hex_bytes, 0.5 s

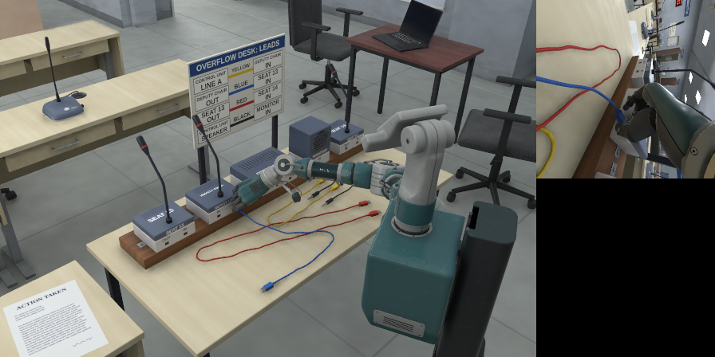R -92 1055 1444, -45 79 41, -70 -4 -71, 17, tips 15 24 124, 15 70 125, 6 43 74, -10 40 65, -21 39 59. Base. Camera 1128, 0 55 84, 100 0 0

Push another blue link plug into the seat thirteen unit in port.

96D8864566778055D5D2480080080080080080080080080080180D812800800800800800800
